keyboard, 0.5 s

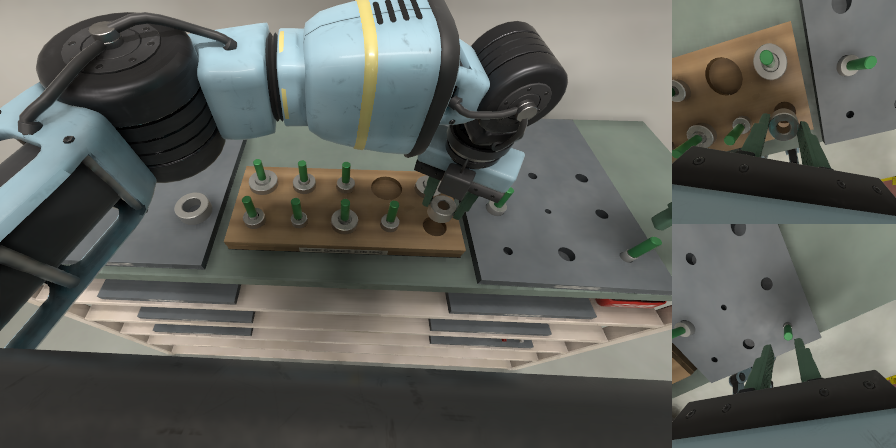R 469 322 218, 0 100 1, 96 1 -28, 30. L 167 351 273, 5 99 9, 86 0 -51, 39. Base. Head 3 56. Camera 438, 0 83 56, 100 0 0

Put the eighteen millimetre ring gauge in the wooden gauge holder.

R> d7 f18 s2 L> d3 f27 s1 x10
